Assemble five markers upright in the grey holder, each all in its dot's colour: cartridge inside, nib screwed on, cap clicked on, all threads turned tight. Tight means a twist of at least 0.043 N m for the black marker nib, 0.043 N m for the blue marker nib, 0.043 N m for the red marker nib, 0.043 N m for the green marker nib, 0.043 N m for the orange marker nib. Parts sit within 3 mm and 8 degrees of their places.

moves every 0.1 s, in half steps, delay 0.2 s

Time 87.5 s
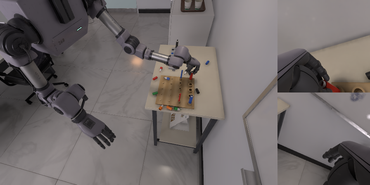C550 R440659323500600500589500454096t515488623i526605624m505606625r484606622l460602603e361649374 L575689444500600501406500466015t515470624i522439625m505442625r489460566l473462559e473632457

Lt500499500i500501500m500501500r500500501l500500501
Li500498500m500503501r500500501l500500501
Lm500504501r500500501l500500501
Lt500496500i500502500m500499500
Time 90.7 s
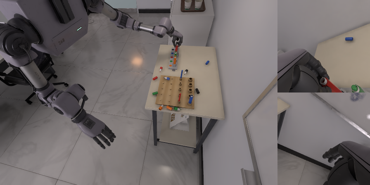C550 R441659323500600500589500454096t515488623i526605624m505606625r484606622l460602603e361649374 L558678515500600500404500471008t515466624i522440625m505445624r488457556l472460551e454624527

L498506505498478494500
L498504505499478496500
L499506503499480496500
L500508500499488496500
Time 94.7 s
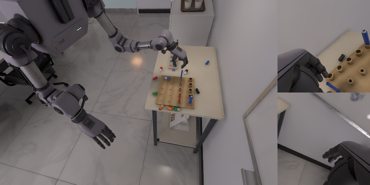C550 R441659323500600500589500454096t515488623i526605624m505606625r484606622l460602603e361649374 L550673440502600499409502541030t515475624i522431625m505431625r489460566l473462559e453645473

L489500367503550501500
L487502372501548502500
L489502390500542500500
L491508411500534500500
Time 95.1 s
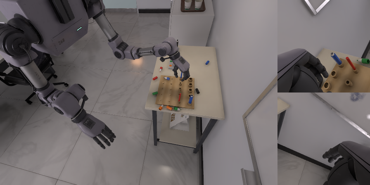C550 R440659323500600500589500454096t515488623i526605624m505606625r484606622l460602603e361649374 L547673412500600500429500571030t515475624i522431625m505431625r489460566l473462559e457640453

L493520445500522500500
L497526475500510500500
L500520494
hold
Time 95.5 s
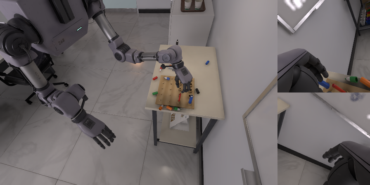C550 R441659323500600500589500454096t515488623i526605624m505606625r484606622l460602603e361649374 L545676396500600500446500584030t515475624i522431625m505431625r489460566l473462559e459636445

hold
hold
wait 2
L500516500t500498501i500504500m500503501
L498532501t500496501i500505500m500504501
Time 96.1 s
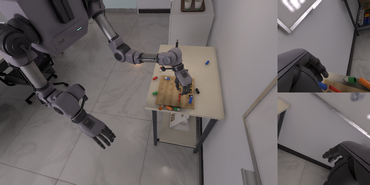C550 R440659323500600500589500454096t515488623i526605624m505606625r484606622l460602603e361649374 L545678396500600500447500584030t515475624i522431625m505431625r489460566l473462559e459636445

L498538501498502501500t500496500m500504500
L500532500t501496499i500503499
L502520499500500500500t500498500i500501500
hold
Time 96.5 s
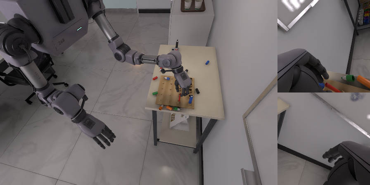C550 R440659323500600500589500454096t515488623i526605624m505606625r484606622l460602603e361649374 L545684396500600500447500585022t515472625i522436625m505435626r489460566l473462559e459637446

L499500498i500499500
hold
Lt500498500i500502500m500502500
Lt500494500i500504500m500505500
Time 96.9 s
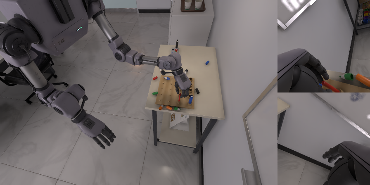C550 R440659323500600500589500454096t515488623i526605624m505606625r484606622l460602603e361649374 L545686396500600500447500585020t515471625i522436625m505435625r489460566l473462559e459637445

hold
Lt500494500i500505500m500505500
Lt500494500i500504500m500505500
Lt500494500i500504500m500505500
Lt500494500i500505500m500505500
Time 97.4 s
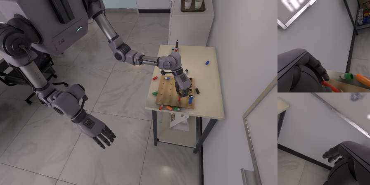C550 R440659323500600500589500454096t515488623i526605624m505606625r484606622l460602603e361649374 L545686396500600500447500585009t515464625i522441625m505441625r489460566l473462559e459637445

Lt500499499i500505500m500503500
Lt501493498i500502499m500502499
Lt502486495i500504498m500504497r500500497l500500498
L500496500t502480493i500506497m500506496
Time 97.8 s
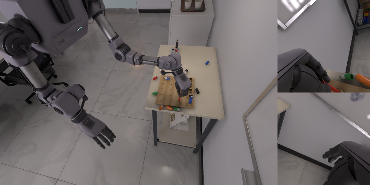C550 R441659323500600500589500454096t515488623i526605624m505606625r484606622l460602603e361649374 L545686396500600500447500585003t515462625i521444626m505445626r489460566l473462559e459637445

L500478500t502483493m500507496r500500497l500500497
L501458502t501485494i499509496m500508496r500500497
L500446506500498500500r500500497l500500498
L501446519500492500500l500500498
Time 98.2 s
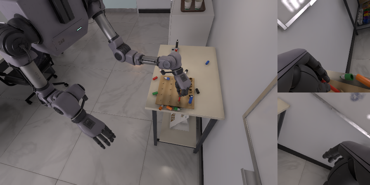C550 R440659323500600500589500454096t515488623i526605624m505606625r484606622l460602603e361649374 L545683396500600500447500585000t515458624i521443625m505445625r489460563l473462556e459636445

L505458552500480500500i499509497r500500497l500500498
L509468589500468500500
L511474616501458502500r500499497l500499498
L513474628501452502500
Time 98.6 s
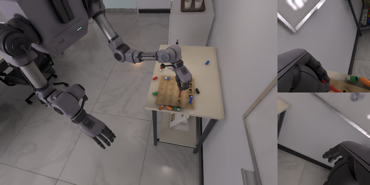C550 R441659323500600500589500454096t515488623i526605624m505606625r484606622l460602603e361649374 L546673400500600500441500581000t515458624i521443625m505445625r489460560l473462554e458638447

L514474630500450500500
L515474632500450500500r500499499l500499498
L514472634500450500500
L514472634500450500500
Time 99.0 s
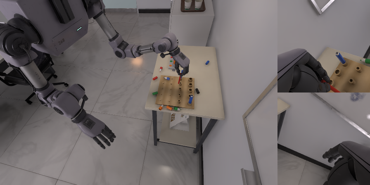C550 R441659323500600500589500454096t515488623i526605624m505606625r484606622l460602603e361649374 L548668426500600500418500557000t515458624i521443625m505445625r488459557l473461553e456643465

L514472634503448501500
L514472634503448501500
L513472632500450500500
L514472634500450500500
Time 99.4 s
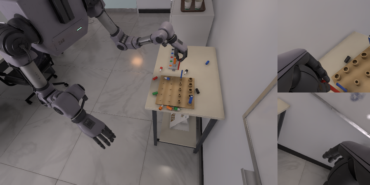C550 R440659323500600500589500454096t515488623i526605624m505606625r484606622l460602603e361649374 L552661458500600500402500519000t515458624i521443625m505445625r488458557l472460551e457640493

L514472634500450500500
L515472632500448500500
L513474632500448500500
L513478628500452500500
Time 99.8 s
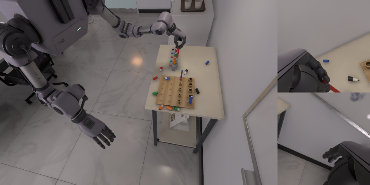C550 R441659323500600500589500454096t515488623i526605624m505606625r484606622l460602603e361649374 L554655486500600499401500483000t515458624i521443625m505445625r488458557l472460551e459628519

L512494607502460499500
L509514583502468499500
L502534544501480502500
L500540522
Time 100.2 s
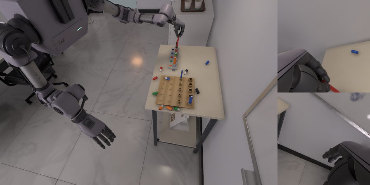C550 R441659323500600500589500454096t515488623i526605624m505606625r484606622l460602603e361649374 L557652510500600500412500453000t515458624i521443625m505445625r488458557l472460551e460615533

L501528502
L500512500
hold
hold
